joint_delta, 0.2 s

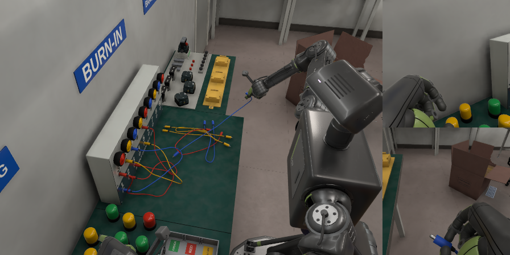R joints 36 107 -80 108 35 -60 168, 253 -691 79, 43 -25 -87, -50 -87 1, 0, tips 18 36 106, 18 58 108, 7 45 62, -10 43 56, -22 42 51. L joints 60 72 -56 97 95 -36 16, 563 302 239, 23 -51 -83, -95 8 -31, 10, tips 18 -30 106, 18 -65 108, 6 -44 74, -10 -40 67, -21 -39 59. Torso joints 403. Base. Camera 294 647 1030, 15 -73 -67, -98 -20 1

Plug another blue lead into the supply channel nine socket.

R499504495493500513498499t500507497i501494497m500500500r500500500l500500500 L500500500500500500500501t500500500i500500500m500500500r500500500l500499500 B500500500
